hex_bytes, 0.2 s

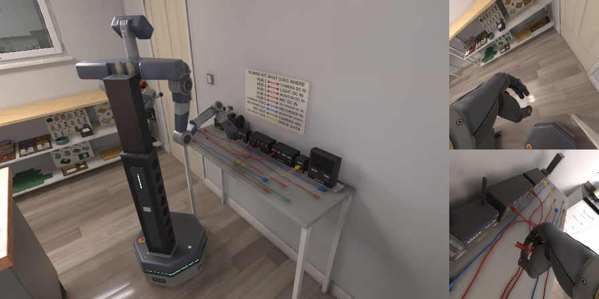R 15 766 1465, 0 99 10, 72 7 -69, 0, tips 17 39 104, 19 58 107, 7 45 62, -10 42 56, -22 42 51. L -568 726 1759, 21 98 -8, 74 -21 -64, 23, tips 15 -28 124, 23 -66 125, 6 -66 125, -10 -40 66, -21 -39 60. Base. Camera 835, -2 49 87, 100 5 0

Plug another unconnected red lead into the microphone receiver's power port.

7FF7FC8017F18229E7FE8800800800800800800800800800800800800800800800800800800800800800C33800800800800800800800800800800800800800800800800800800
